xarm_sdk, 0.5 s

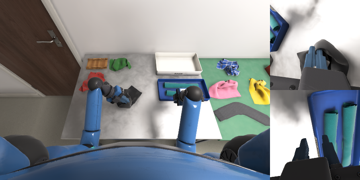R 428 -262 94, 34 1 -94, 94 2 34, 31. L 405 50 114, -3 -63 -77, -37 73 -58, 3. Base. Head 0 60. Camera 96 0 785, 50 0 -87, 0 -100 0
right.set_servo_cartesian([428.2, -262.3, 93.5, 160.1, -0.1, 91.1])
right.set_gripper_position(276)
left.set_servo_cartesian([405.3, 50.4, 114.2, -143.2, -15.0, -163.9])
left.set_gripper_position(23)
base.move(0.0, 0.0, 0.0)
head.move(-0.1, 60.2)

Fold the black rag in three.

right.set_servo_cartesian([428.3, -262.3, 93.5, 160.1, -0.1, 91.1])
left.set_servo_cartesian([360.3, 44.3, 77.6, -146.9, -13.5, -162.9])
left.set_gripper_position(0)
